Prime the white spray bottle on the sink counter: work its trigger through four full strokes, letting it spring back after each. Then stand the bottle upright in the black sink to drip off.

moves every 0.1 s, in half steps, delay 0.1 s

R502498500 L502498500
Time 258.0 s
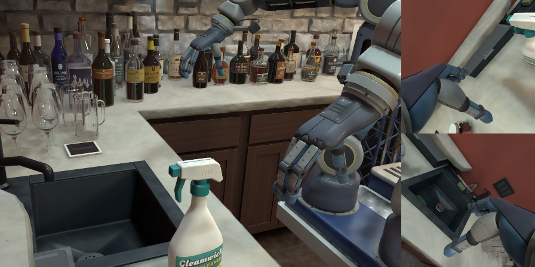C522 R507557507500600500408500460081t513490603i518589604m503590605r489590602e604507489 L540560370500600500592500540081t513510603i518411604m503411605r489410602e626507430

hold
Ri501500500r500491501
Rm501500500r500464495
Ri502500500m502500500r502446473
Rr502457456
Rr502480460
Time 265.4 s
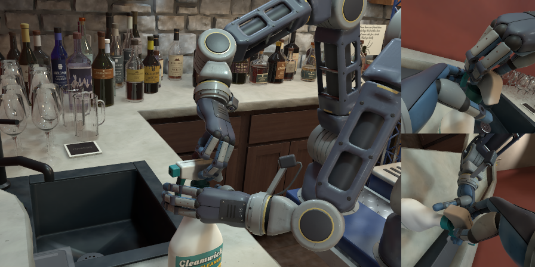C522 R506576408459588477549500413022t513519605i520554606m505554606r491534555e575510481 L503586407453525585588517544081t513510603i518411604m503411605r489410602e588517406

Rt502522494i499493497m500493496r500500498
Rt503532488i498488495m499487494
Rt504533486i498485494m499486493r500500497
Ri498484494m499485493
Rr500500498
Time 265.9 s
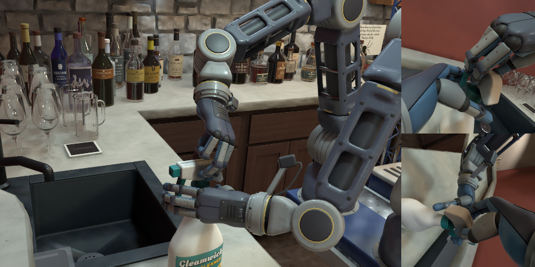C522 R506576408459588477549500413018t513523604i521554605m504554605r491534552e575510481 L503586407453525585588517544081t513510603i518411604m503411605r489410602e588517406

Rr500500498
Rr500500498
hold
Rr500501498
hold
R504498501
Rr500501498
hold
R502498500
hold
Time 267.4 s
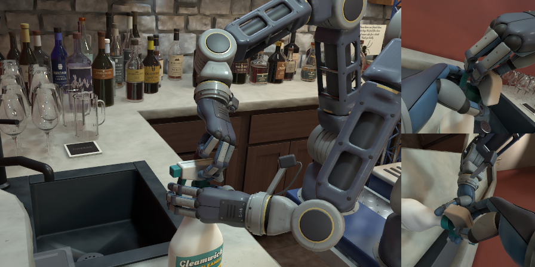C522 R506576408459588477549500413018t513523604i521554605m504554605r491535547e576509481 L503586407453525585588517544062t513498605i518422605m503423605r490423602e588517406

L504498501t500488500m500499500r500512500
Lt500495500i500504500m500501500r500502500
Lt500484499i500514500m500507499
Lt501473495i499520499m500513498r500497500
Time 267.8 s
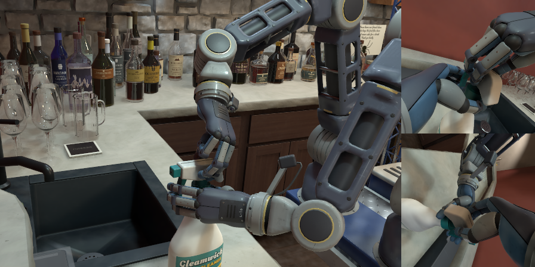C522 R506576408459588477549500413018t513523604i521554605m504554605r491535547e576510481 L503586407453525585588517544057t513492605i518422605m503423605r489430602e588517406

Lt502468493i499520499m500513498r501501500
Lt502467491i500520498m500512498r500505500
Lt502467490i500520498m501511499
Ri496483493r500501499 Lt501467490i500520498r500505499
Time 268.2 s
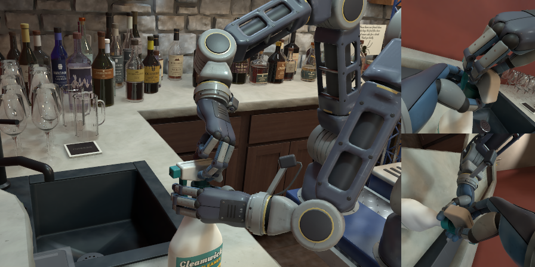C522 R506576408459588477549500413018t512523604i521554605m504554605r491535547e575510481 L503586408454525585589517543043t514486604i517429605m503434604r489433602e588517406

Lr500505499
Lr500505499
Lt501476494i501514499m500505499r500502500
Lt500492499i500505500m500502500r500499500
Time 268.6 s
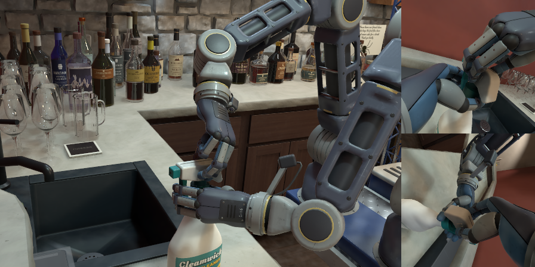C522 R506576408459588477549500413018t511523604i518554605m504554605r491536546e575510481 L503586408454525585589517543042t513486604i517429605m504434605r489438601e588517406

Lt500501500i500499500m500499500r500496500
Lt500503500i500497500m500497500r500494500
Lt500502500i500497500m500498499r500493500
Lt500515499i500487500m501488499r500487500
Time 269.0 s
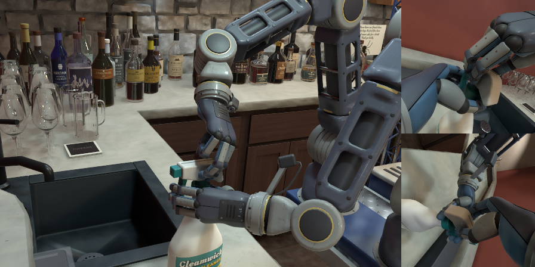C522 R506576408459588477549500413018t512523604i518554605m504554605r491536546e576509481 L503586407453525585588517543056t513493605i517423605m503426606r489432601e588517406

Lt500521497i500487499m501482498r501479501
Lt500518498m501482499r501477499
Lt500507499i501496498m500492499r500489499
Lt500499501m500501501r500499500
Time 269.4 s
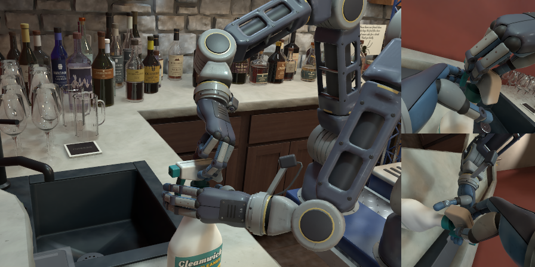C522 R506576408459588477549500413018t512523604i518554605m504554605r491536546e575510481 L503585407453525585588517544081t513512603i517411604m504407604r490409601e588517406

Lm499505501
hold
hold
Lt500489501i500499500m500511500r500512500
Lt500485501i500501500m500512500r500511500
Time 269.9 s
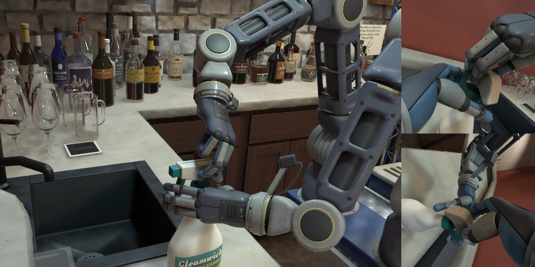C522 R506576408459588477549500413018t512523604i518554605m504554605r491536546e575510481 L503585407453525585588517544081t513509604i518410604m503412605r490412602e588517406

Lm500511500r500511500
Lt499490499m500508500r500511500
Lt499490500i500499500m500499500r500511500
Lt500498500i500506502m500501500r500499500
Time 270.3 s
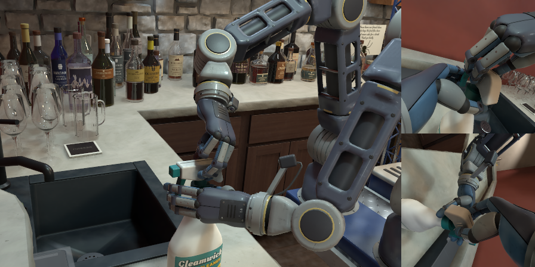C522 R506576408459588477549500413018t512523604i518554605m504554605r491536546e576509481 L503585407453525585588517544063t513492604i518411604m503422606r490428603e588517406

Lt501488499i500513503m500505499r500495499
Lt501476496i500520503m501510499
Lt502469493i499519502m501512499r500501500
Lr500504500
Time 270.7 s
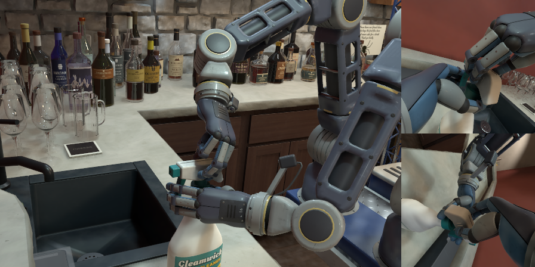C522 R506576408459588477549500413018t512523604i518554605m504554605r491536546e575510481 L503586407453525585588517543054t514489604i518420606m503425605r490424602e588517406

Rt504531487i500484494 Lt501468491i500517499m500511499r500505500
Lt501467490i501518498m500511498r500505500
Lr500505500
Li501513499m500506499r500505500
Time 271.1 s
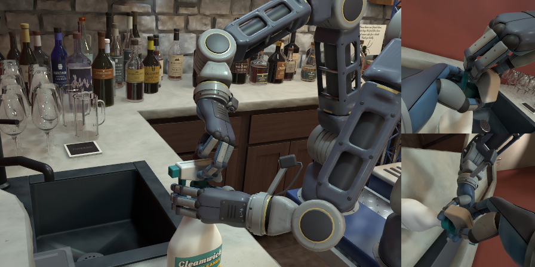C522 R506576408459588477549500413018t511523604i520554605m504554605r491536546e575510481 L503586408454525585589517543044t514486604i517427606m503432605r490430602e588517406

hold
Lt500484497i500506501m500503500r500501500
Lt500501500i500501500m500501500r500497500
Lt500502500i500499500m500498500r500495500
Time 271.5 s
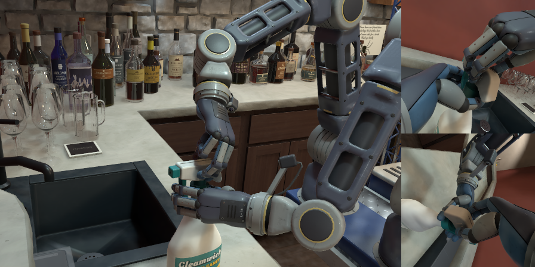C522 R506576408459588477549499413018t511523604i520554605m504554605r491536546e575510481 L503586408453525585588517544048t514488604i517425605m503430605r490433602e588517406

Lt500502500i500498500m500498499r500493500
Lt500510499i500492500m501494499r500489500
Lt500520498i500490499m501483499r500482500
Lt499520498i500491499m502483500r500486500
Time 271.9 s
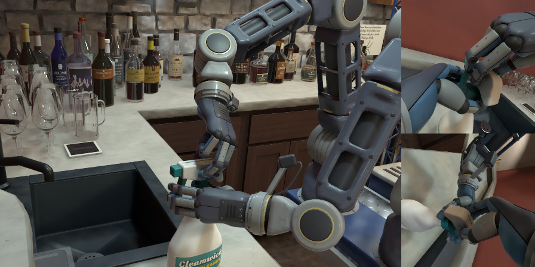C522 R506576408459588477549500413018t512523604i520554605m504554605r491536546e576509481 L503585407453525585588517544064t514496604i517418605m503422605r490423602e588517406

Lt499510499i500494499m501489500
Lt499501500m500500501
Li500501500m500504500
Lt500498501i500503501
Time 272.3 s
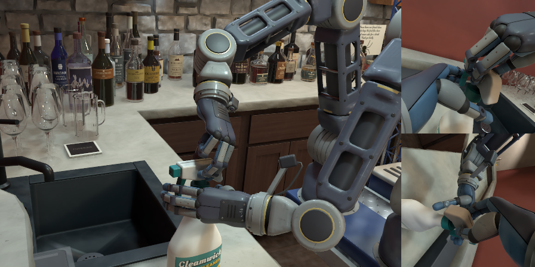C522 R506576408459588477549500413018t512523604i520554605m504554605r491536546e575510481 L503585407453525585588517544081t512510603i517410604m504410605r490412602e588517406

Lm500502500
hold
hold
Lt500486501m500512500r500512500
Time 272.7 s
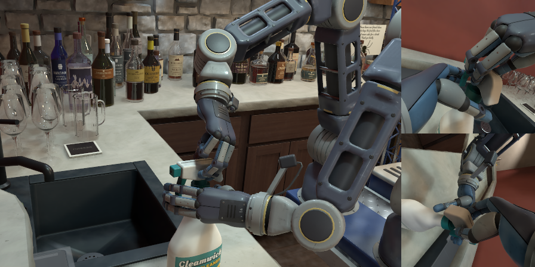C522 R506576408459588477549500413018t512523604i520554605m504554605r491536546e576509481 L503585407453525585588517544081t513508604i517412605m504412605r490412602e588517406

hold
Lt500488500m500512500r500511500
Lt500492499m500508500r500511500
Lt500490499m500499500r500512500
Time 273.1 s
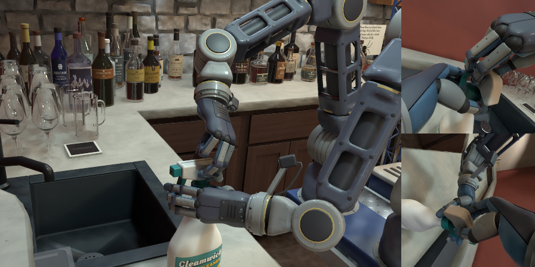C522 R506576408459588477549500413018t512523604i520554605m504554605r491536546e576509481 L503585407453525585588517544063t513494605i517413605m504423605r490426602e588517406

Lt500497500i500502501m500501500r500497500
Rt505531486i497483493 Lt501486499i500510502m500506499r500493500
Lt501475496i500518503m500512499
Lt502469493i500519503m500513499r500499500
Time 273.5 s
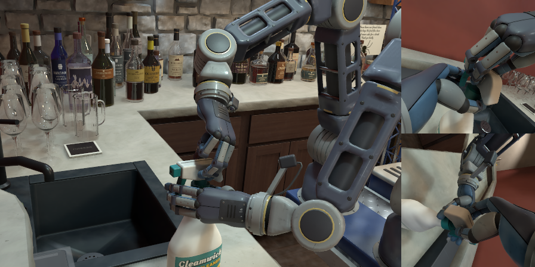C522 R506576408459588477549500413018t512523604i519554605m504554605r491536546e575510481 L503586407453525585588517543056t513490605i517418606m504424605r489424603e588517406

Lr500504500
Lt501468491i500517500m500511499
Lt501467490i500517499m500510498r500504500
Lr500504499
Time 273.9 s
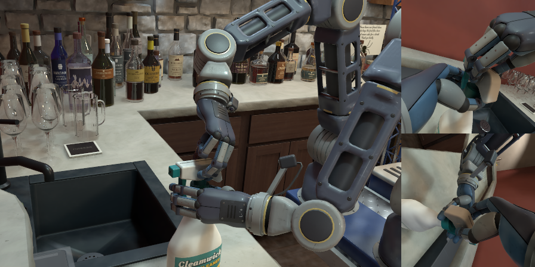C522 R506576408459588477549500413018t511523604i518554605m504554605r491536546e575510481 L503586408454525585589517543045t514486604i517426607m503432605r489428603e588517406

hold
Li501511500m500506499r500505499
Lt500484497i501506501m500503500r500501500
Lt500501500i500501500m501500500r500498501
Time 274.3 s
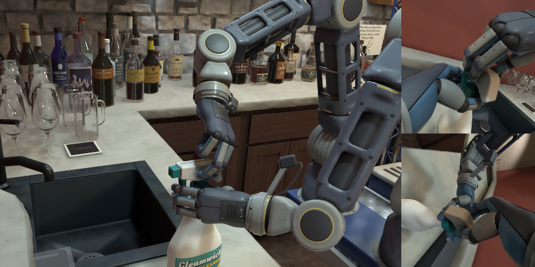C522 R506576408459588477549500413018t511523604i518554605m504554605r491536546e575510481 L503586408454525585589517543046t513486604i517425606m503431605r490432602e588517406

Lt500502500i500498500m500498500r500494501
Lt500502499i500497500m500498499r500493500
Lt500511500i500495501m500494500r500489500
Lt500518499i500493499m500485499r500484500
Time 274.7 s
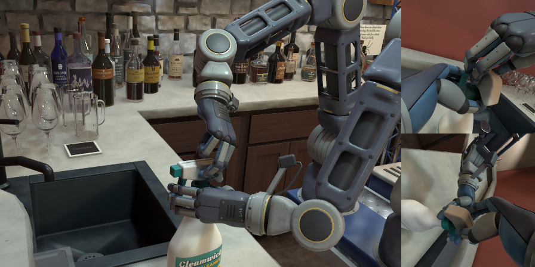C522 R506576408459588477549500413018t512523604i518554605m504554605r491536546e576509481 L503585407453525585588517543061t513494604i517418606m503423605r489424602e588517406

Lt500519498i501493498m501485499r500488500
Lt500510499i501492497m501490499
Lt499502500i501494498m500499500
Li500499500
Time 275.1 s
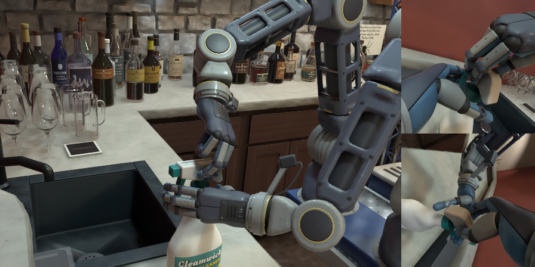C522 R506576408459588477549500413018t512523604i518554605m504554605r491536546e575510481 L503585407453525585588517543081t513511603i518409603m504410605r489412602e588517406

hold
Li500503501
Li500503501m500501500
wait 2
Lt500489501i500515501m500512500r500511500
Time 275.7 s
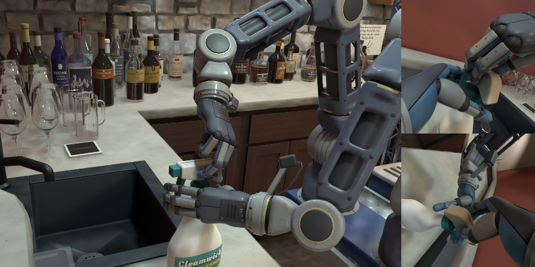C522 R506576408459588477549500413018t512523604i518554605m504554605r491536546e575510481 L503585407453525585588517544081t512509604i518412604m503412605r489412602e588517406

Lm500513501
Lt500487500i500505500m500513500r500511500
Lt500490500i500496500m500512500r500511500
Lt500489500i500495500m500499500r500511500
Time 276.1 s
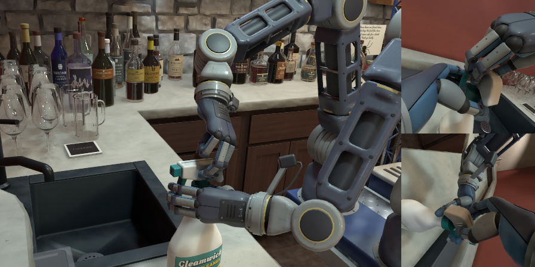C522 R506576408459588477549500413018t512523604i518554605m504554605r491536546e576509481 L503585407453525585588517544062t513496605i518421605m503423605r489424602e588517406

Lt500498500i500504500m500501500r500502500
Lt501487499i500513501m500505499
Lt501476496i499519500m500512499
Lt502469493i499520500m500514498r500499500
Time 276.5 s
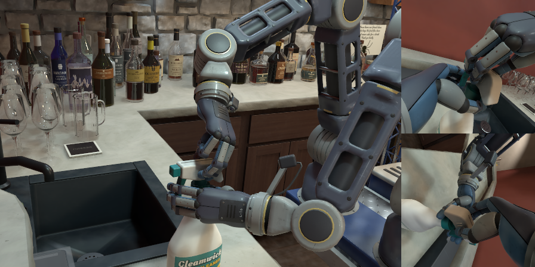C522 R506576408459588477549500413018t512523604i518554605m504554605r491536546e576510481 L503586407453525585588517544056t513491605i518421605m503423605r489429603e588517406

Lm501511499
Lt502468490i500521498m501511498r500505500
Lt501468490i501521497m501510498r500507500
Lt501468490
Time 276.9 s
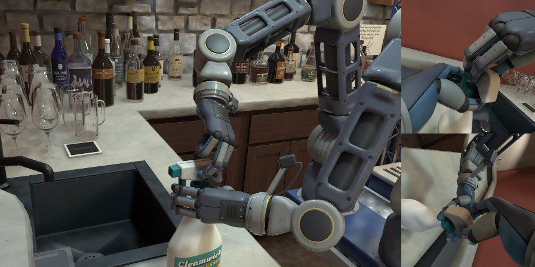C522 R506576408459588477549500413018t512523604i518554605m504554605r491536546e575510481 L503586408454525585589517543043t514486604i517428605m504433605r489431603e588517406

hold
hold
Lt500483497i500509500m500503500
Lt500499500i500500501m500500501r500499500
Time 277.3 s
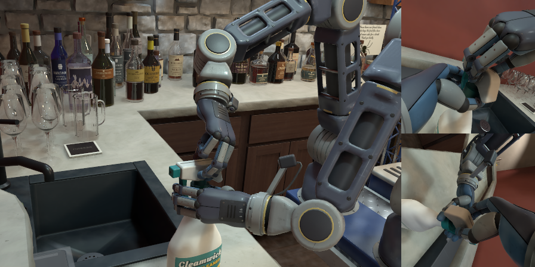C522 R506576408459588477549500413018t511523604i518554605m504554605r491536546e575510481 L503586408454525585589516543043t514486604i517428605m504433605r489435603e588517406

Lt500502500i500498500m500498500r500497500
Lt500503500i500497500m500497500r500495500
Lt500509500i500493500m500494499r500488500
Lt500520498i500486498m500483499r500482500
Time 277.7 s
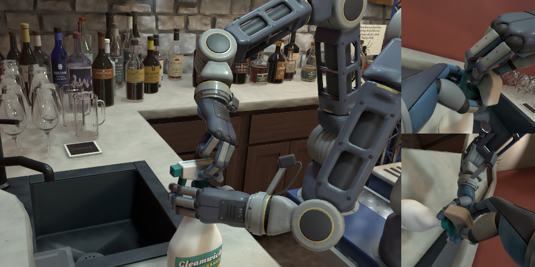C522 R506576408459588477549500413018t512523604i518554605m504554605r491536546e576509481 L503585407453525585588517544059t514494605i517420605m503423605r489429603e588517406

Lt499520497i500487498m501483499
Lt499511499i500493499r500490499
Lt499501500i500501501m500499500r500495499
Rt504531487i499483494 Li500504502m500504501
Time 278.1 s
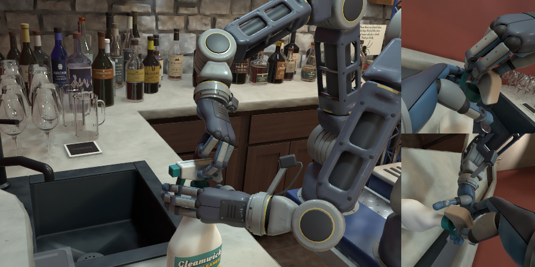C522 R506576408459588477549500413018t512523604i518554605m504554605r491536546e575510481 L503585407453525585588517544081t512511603i517409604m504408605r489413602e588517406

hold
hold
L518492472t500502500i500499500m500499500r500498500
R504496501 L536484440
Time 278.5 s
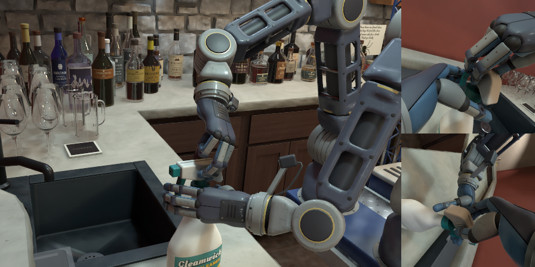C522 R506576408459588477549500413018t512523604i520554605m504554605r491536546e575510481 L504585405453525585588517544081t512509604i517412604m504411606r489411602e589517406

R504488501 L550476426
R500476502 L559472425
R493466509 L557472439
R484464516 L544476458
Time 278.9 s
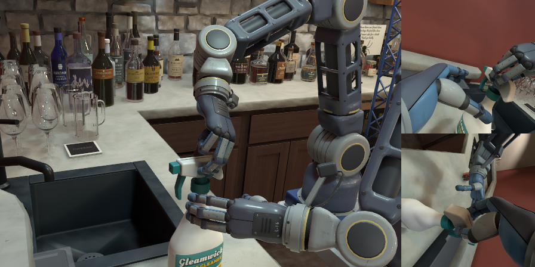C522 R505573408459588477549500413018t513523604i520554605m504553605r491536546e576509481 L516580389453525585588517544081t512511603i517412604m504410605r489410602e595515403

R472462525 L525486477
R464462529
R452464538
R441466547 L502498502
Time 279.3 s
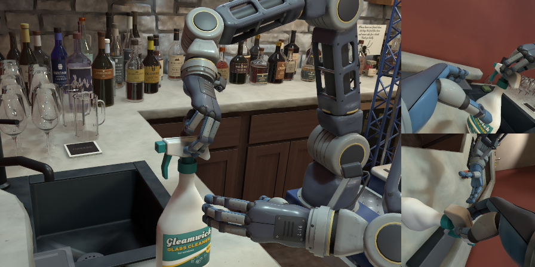C522 R496566415459588477549500413018t514523605i520554605m504553605r491536546e572510482 L519578386453525585588517544081t512511603i517412604m504410605r489410602e596515402

R430476553t501531487i497482493
R423486558502500500500
R419494562
R419496562500500500500 L502498500
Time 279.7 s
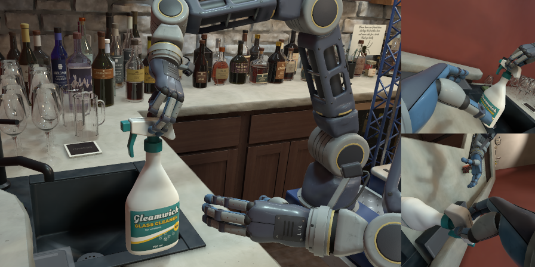C522 R479563427460589478549500413018t513523605i518554605m504553605r491536546e560515482 L519578386453525585588517544081t512511603i517412604m504410605r489410602e596515402

R423500560
R428508557
R437520550500500500500
R446534543t500531486i499483493
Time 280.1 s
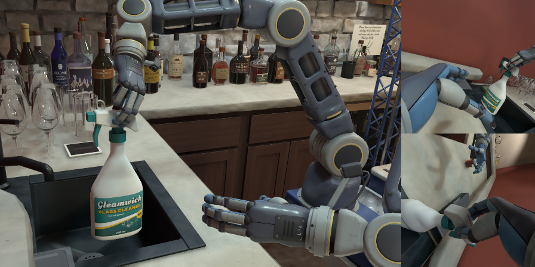C522 R460568440460589478549500413018t513523604i518554605m504553605r491536546e545522485 L519578386453525585588517544081t512511603i517412604m504410605r489410602e596515402

R457546533
R468558526
R479572519
R488584511
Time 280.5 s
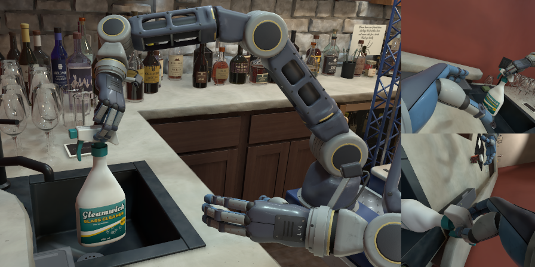C522 R454581445460589478549500413018t512523604i518554605m504554605r491536546e537529487 L519578386453525585588517544081t512511603i517412604m504410605r489410602e596515402

R495592505
R502594502
R504588501
R504576501
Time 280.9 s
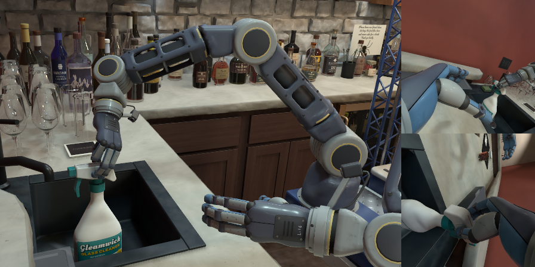C522 R453603446460589478549500413018t512523604i518554605m504554605r491536546e532533488 L519578386453525585588517544081t512511603i517412604m504410605r489410602e596515402

R504564503
R504552503
R504538501
R504526501
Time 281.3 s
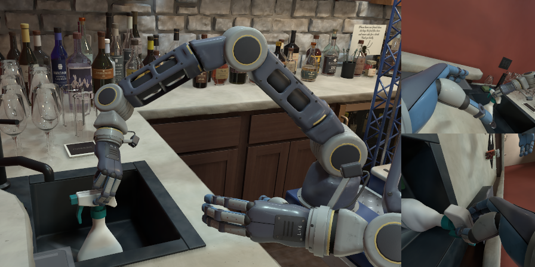C522 R453616446460589478549500413018t512523604i518554605m504554605r491536546e528537489 L519578386453525585588517544081t512511603i517412604m504410605r489410602e596515402

R502512500
R502502500
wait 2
R504502503t500516495i500491497m501492497
Rt501500500i500499500m500499500
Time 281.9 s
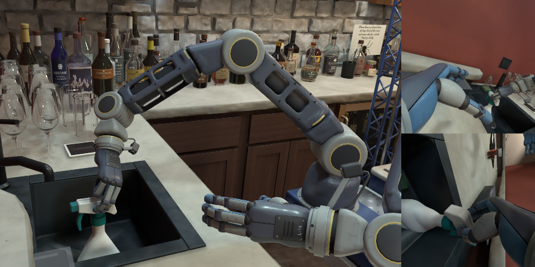C522 R453619445460589478549500413018t511523604i518554605m504554605r491536546e527538489 L519578386453525585588517544081t512511603i517412604m504410605r489410602e596515402

Rt500498500i500502500m500502500
Rt500497500i499505500m499504500
R502500500t501491500i500511500m500511500r500499502
Rt501479499i500524499m500522499r500499504
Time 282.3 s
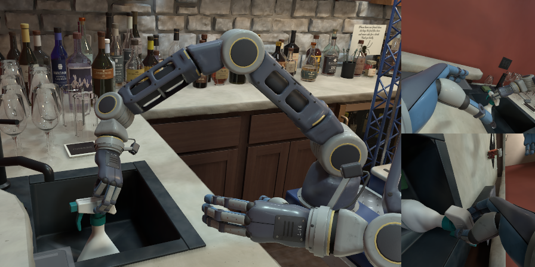C522 R453619446460589478549500413025t511520605i518557605m504557605r491536546e527538489 L519578386453525585588517544081t512511603i517412604m504410605r489410602e596515402

Rt501483500i501518500m501520500r500499504
Ri502510500m501512500r500499505
Rm501503500r500499504
Rr500499504
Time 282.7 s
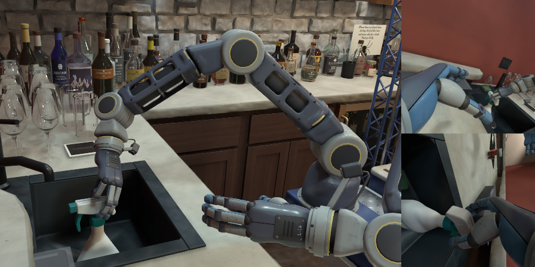C522 R453619446460589478549500413063t512502605i520577605m504577605r491534553e527539489 L519578386453525585588517544081t512511603i517412604m504410605r489410602e596515402

hold
Rt500501500
Rr500500501
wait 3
R506492503
R509480505
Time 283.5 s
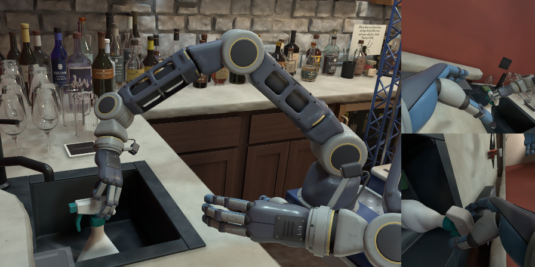C522 R453619446460589478549500413062t512502605i520576606m505577605r491534555e527538489 L519578386453525585588517544081t512511603i517412604m504410605r489410602e596515402

R517464508
R524450513
R532436516
R538426517
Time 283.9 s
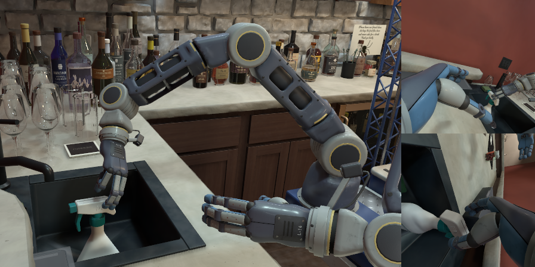C522 R457610448460589478549500413062t512502605i520576606m505577605r491534555e534531490 L519578386453525585588517543081t512511603i517412604m504410605r489410602e596515402

R542420520
R544420520
R540430518
R530444514
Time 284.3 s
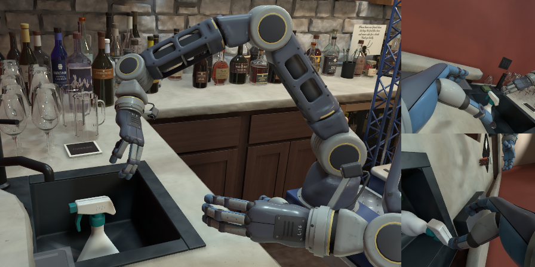C522 R466593452460589478549500413062t512502605i520576606m505577605r491534555e546522492 L519578386453525585588517543081t512511603i517412604m504410605r489410602e596515402

R521464511
R509482505
hold
hold
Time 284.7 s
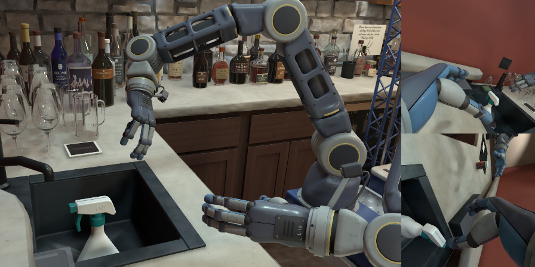C522 R469587454460589478549500413062t512502605i520576606m505577605r491534555e549520492 L519578386453525585588517544081t512511603i517412604m504410605r489410602e596515402

hold
hold
hold
hold
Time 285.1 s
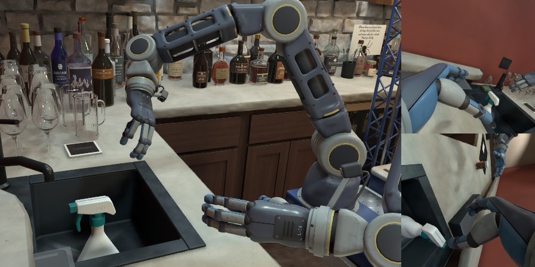C522 R469587454460589478549500413062t512502605i520576606m505577605r491534555e549520492 L519578386453525585588517544081t512511603i517412604m504410605r489410602e596515402

hold
hold
hold
